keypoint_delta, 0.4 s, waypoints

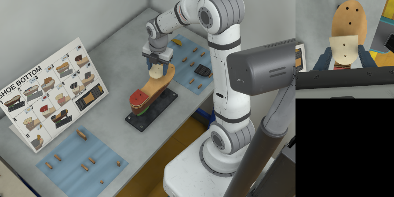R 45 1044 919, 1 100 0, 89 -1 -45, 57. Base. Camera 1272, 0 80 59, 100 -1 0

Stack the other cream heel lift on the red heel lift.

R438507420514500509484500489 B500500500
